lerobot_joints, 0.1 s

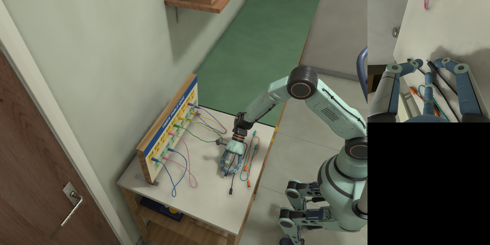R joints -3 35 106 -108 -52 -143, 460 222 27, 3 76 -64, -4 -64 -76, 29, tips 0 -22 147, 20 11 147, -19 11 147. Torso joints 193. Base. Camera 259 963 1198, 33 -59 -73, -90 -43 -6
{"j1.pos": -3.5, "j2.pos": 34.5, "j3.pos": 106.5, "j4.pos": -107.7, "j5.pos": -52.3, "j6.pos": -142.8, "grip.pos": 20, "thumb_x.pos": 0.0, "thumb_y.pos": -22.3, "thumb_z.pos": 146.5, "index_x.pos": 19.6, "index_y.pos": 11.4, "index_z.pos": 146.8, "middle_x.pos": -19.2, "middle_y.pos": 10.9, "middle_z.pos": 146.5, "t1.pos": 193.1, "forward.pos": 0.0, "left.pos": 0.0, "turn_left.pos": 0.0}

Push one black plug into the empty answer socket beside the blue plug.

{"j1.pos": -3.7, "j2.pos": 35.6, "j3.pos": 106.4, "j4.pos": -106.8, "j5.pos": -51.8, "j6.pos": -144.0, "grip.pos": 20, "thumb_x.pos": 0.0, "thumb_y.pos": -23.1, "thumb_z.pos": 146.4, "index_x.pos": 19.6, "index_y.pos": 11.4, "index_z.pos": 147.2, "middle_x.pos": -19.1, "middle_y.pos": 11.0, "middle_z.pos": 146.6, "t1.pos": 193.1, "forward.pos": 0.0, "left.pos": 0.0, "turn_left.pos": 0.0}
